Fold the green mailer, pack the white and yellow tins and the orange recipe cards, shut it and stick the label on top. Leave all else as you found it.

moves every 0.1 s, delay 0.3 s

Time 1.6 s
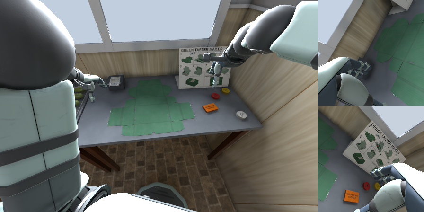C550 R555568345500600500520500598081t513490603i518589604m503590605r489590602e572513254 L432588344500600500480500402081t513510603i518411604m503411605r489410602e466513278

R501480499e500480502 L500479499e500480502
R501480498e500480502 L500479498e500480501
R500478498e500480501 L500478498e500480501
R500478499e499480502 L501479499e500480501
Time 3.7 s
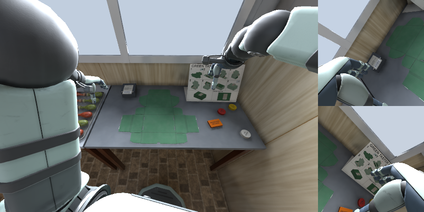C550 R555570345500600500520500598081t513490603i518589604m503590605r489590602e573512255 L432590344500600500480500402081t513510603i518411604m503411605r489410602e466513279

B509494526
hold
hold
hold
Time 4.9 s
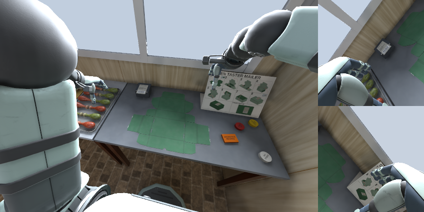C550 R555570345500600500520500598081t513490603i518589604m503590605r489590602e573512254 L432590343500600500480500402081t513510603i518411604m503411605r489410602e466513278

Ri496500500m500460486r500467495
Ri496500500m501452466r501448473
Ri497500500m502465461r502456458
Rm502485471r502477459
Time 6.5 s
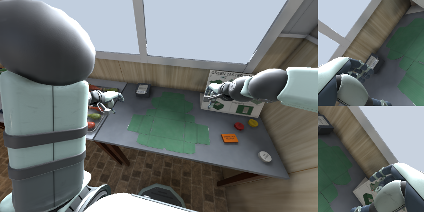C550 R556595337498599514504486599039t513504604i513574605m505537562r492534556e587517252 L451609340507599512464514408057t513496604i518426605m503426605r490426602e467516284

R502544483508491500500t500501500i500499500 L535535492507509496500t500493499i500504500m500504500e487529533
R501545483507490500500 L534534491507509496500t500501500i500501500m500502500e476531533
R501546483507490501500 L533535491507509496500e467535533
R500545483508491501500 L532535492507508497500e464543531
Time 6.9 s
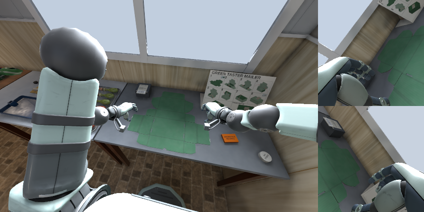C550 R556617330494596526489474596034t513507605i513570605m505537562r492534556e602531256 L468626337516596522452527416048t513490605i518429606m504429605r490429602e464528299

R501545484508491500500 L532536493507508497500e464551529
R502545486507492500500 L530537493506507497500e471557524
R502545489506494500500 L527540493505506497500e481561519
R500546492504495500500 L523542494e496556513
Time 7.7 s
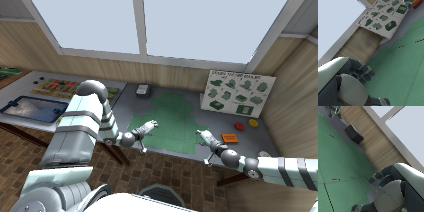C550 R558655320487591539471459586033t513508604i513570605m505537562r492534556e619573258 L493658332527591532441542431048t513491605i518430606m504430605r490430602e444566318

hold
hold
hold
hold
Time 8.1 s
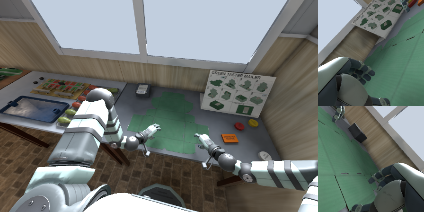C550 R558661320486590540470457585033t513508604i513570605m505537562r492534556e617581260 L496664332528591532441542431048t513491605i518430606m504430605r490430602e447575319

R499499500 L498499499
hold
hold
hold
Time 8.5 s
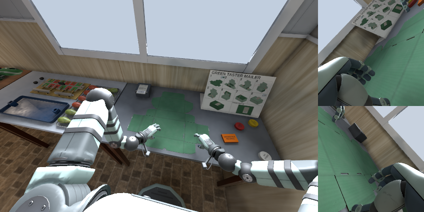C550 R558661320486591540470458585033t513508604i513570605m505537562r492534556e617580260 L495664332528591531441542431048t513491605i518430606m504430605r490430602e447575319

R500509499 L503508498501500500500
R500518500 L506517497
R499518500 L504517498
R497512500 L501511499
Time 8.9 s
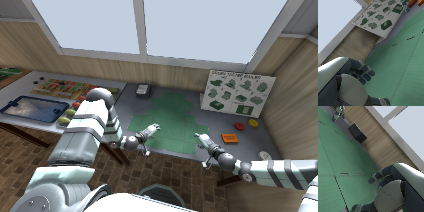C550 R558661320486590540470457585033t513508604i513570605m505537562r492534556e617580261 L495664332528591532441542431048t513491605i518430606m504430605r490430602e447575319

R492506500 L499505498
R488501501 L499504498
R491499502 Lt501503500
R496497501i499500500 Lt501504500
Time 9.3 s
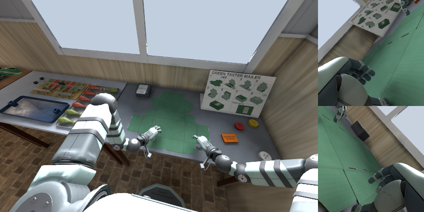C550 R557668321486591540470457585033t513508604i513570605m505537562r492534556e615586264 L497670332528591532441542431047t512489604i518430606m504430605r490430602e448581319

R498497500t503504500 Lt501505500
R498496500t504505500
R498494500t505505500 Lt502505501
R497491500t505506500 Lt502506501
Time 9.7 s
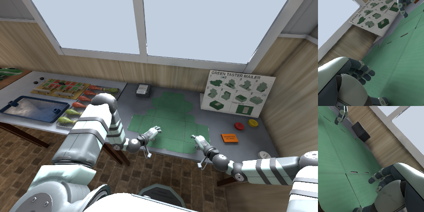C550 R554668321486591540470458585036t510505604i513570605m505537562r492534556e613587266 L497670332527591532441542431046t512489604i518430606m504430605r490430602e448581319

R495486500t506506500
R493482501t506507500 Lt503507500
R489481502t507508500e502490498
R486481502t507508501e499490502 Lt503507500
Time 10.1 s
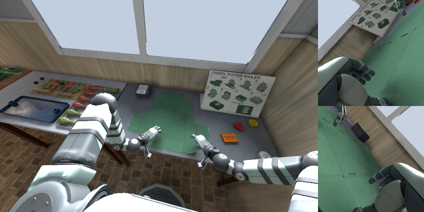C549 R554664321487591540470458585035t510506604i512570605m505537562r492534556e614584265 L497670332527591532441542431046t511489605i518430606m504430605r490430602e448581319

R482481503t508508501e496491507 Lt503507500
R483485503t509509501 Lt504507500
R499490500t510509500 Lt504508500
R518498497t510509500
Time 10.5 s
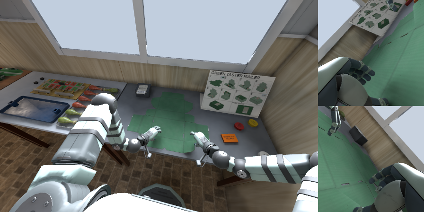C549 R550658322487591540470458586034t509507604i512570605m505537562r492534556e614580265 L497670332527591532441542431047t511490604i518430606m504430605r490430602e448581320

R527513494t503502500
R526524494t496496500 Lt503509500
R516519496t495494500
Lt503509500
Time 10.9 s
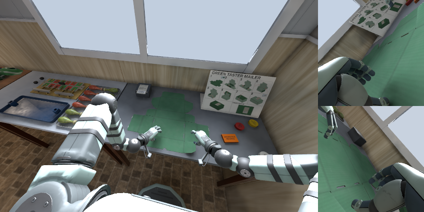C550 R553655322486591540470458585026t518515605i512570605m505537562r492534556e617577263 L497670332528591532441542431047t513490604i518430606m504430605r490430602e449581319

hold
R499499499t499499500 Lt504509500
R499501499
R496511500 Lt503510500
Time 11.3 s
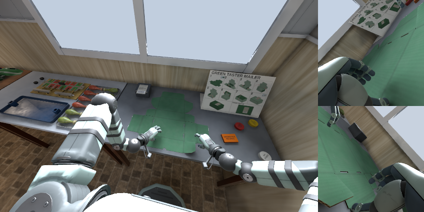C550 R559661320486591540470458585032t514509605i512570605m505537562r492534556e618581260 L497670332528591532441542431047t513490604i518430606m504430605r490430602e448581319

R491519501
R483514502
R477501503
R477484503 L499504498
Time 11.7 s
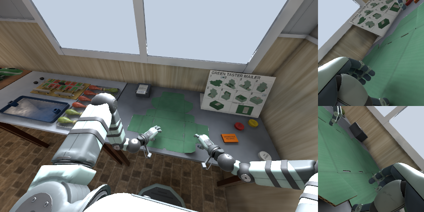C550 R558665321486591540470458585032t513509605i512570605m505537562r492534556e617582261 L497670332528591532441542432048t512490604i518430606m504430605r490430602e448581319

R476471504
R471470505e493484510 Lt504510501
R465476506t502502500
R463490507
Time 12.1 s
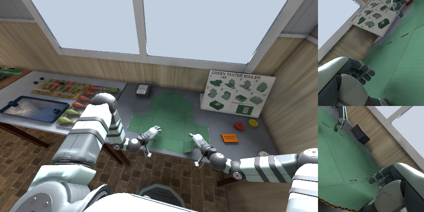C550 R549663322486591540470458585033t511508604i512570605m505537562r492534556e612585267 L497670332527591532441542431048t512491604i518430606m504430605r490430602e448581319

R462503507
R468515506 Lt504511499
R475522504
R484522502
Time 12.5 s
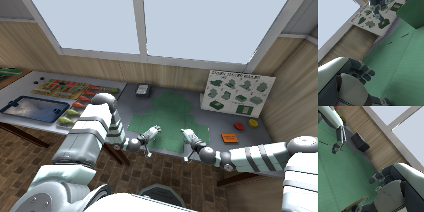C550 R534655325486591540470458585033t512508604i512570605m505537562r492534556e607582275 L497669332528591532441542431047t513490606i518430606m504430605r490430602e448581319

R492518500 L498503498t503512499
R497511499t501501500 L486493500e482494500
L472482503500499500500t502512499e463485498
L460483506t499501499e450484494
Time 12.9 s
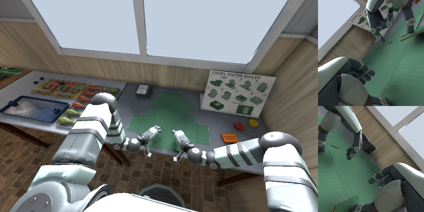C550 R525664327486591540470458586032t513509604i512570605m505537562r492534556e596590282 L497669332528591532441542431048t513490605i518430606m504430605r490430602e449581319

L454492507t497493500e454490490
L453498507t497491500e458492488
L455500508501500500500t498493500e461495486
Rt500499500 L470507505e476503491
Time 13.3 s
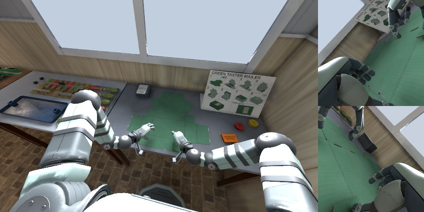C550 R524666326486591540470458586031t513510604i512570605m505537562r492534556e595592283 L484664334527591532441542431057t515500604i518430606m504430605r490430602e435576317

L486513502
Rt499499500 L497514500
Rt499499500 L502512499
L508506497
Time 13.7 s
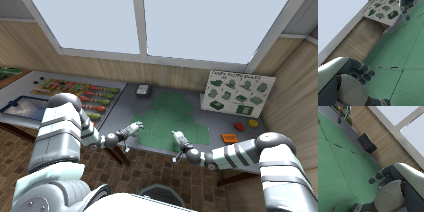C550 R524666327486591540470458586031t513510604i512570605m505537562r492534556e595592283 L468667337527590533441543431049t513492604i518430606m504430605r490430602e419575312

L512501496
Rt499498500 L509499497
L504498499
R500500499 L502497499t502500501
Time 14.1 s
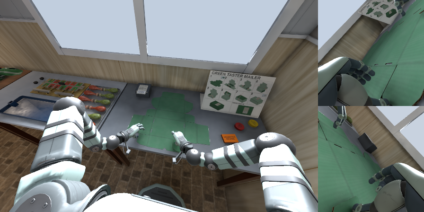C550 R524666327486591540470458586032t512509604i512570605m505537562r492534556e595592283 L470671336527590533441543431048t511491604i518430606m504430605r490430602e421580313

L501496499
Rt501500500 L501494499t502499501
L501492498
L503487498t502498500
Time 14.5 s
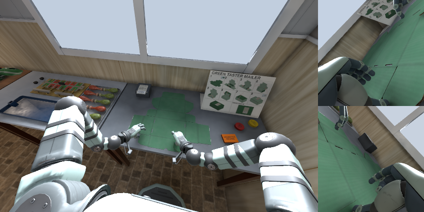C550 R524666326486591540470458586033t512508604i512570605m505537562r492534556e595592283 L471670336527591533441543431049t512492604i518430606m504430605r490430602e421580313

L506483498t501499500
L509482497t500500499
L512482496
Rt501500500 L515483496
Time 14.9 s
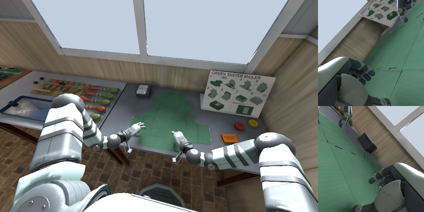C550 R524666326486591540470458586033t512508604i512570605m505537562r492534556e595592283 L472666336527590533442543431048t513491605i518430606m504430605r490430602e421577313

L514485496t499500500
L497490500
L478497503
L471512504
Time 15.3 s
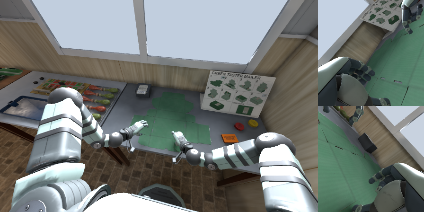C550 R524666326486591540470458586032t512508604i512570605m505537562r492534556e595592283 L478657335527590533442543431048t513491604i518430606m504430605r490430602e423569314

L474524504
L485519502
L495506500
hold
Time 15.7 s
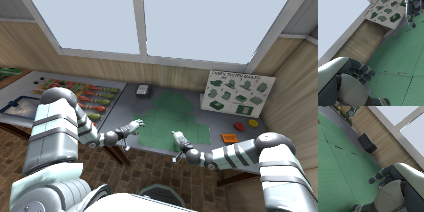C550 R524666327486591540470458586032t513509604i512570605m505537562r492534556e595592283 L469660337527590533441543431048t513491604i518430606m504430605r490430602e419569312

Rt500501500
hold
hold
Rt500500501 L502500499
